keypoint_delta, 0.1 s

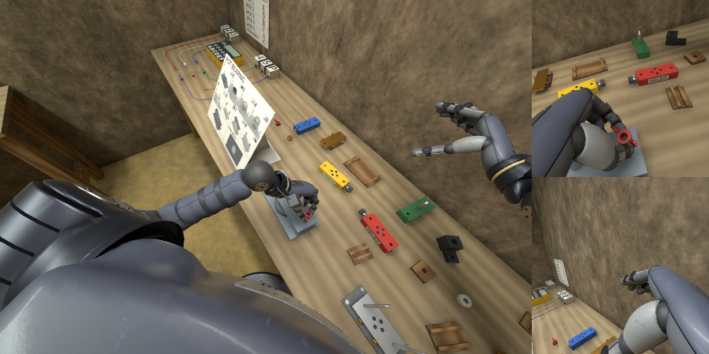R 361 309 320, -53 53 66, 50 -43 75, 96, tips 15 -12 123, 21 106 124, 4 106 125, -13 107 122, -28 104 102. L 124 551 224, 23 90 -36, -83 -1 -56, 7, tips 15 -32 125, 15 -62 125, 7 -45 63, -10 -43 56, -22 -42 51. Base. Camera 678, 0 84 54, 100 0 0

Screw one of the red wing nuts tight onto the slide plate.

R499500500t500500500 L500513500505500502494500494t502488496i502513496m500500501r500500500l500500500 B500500500
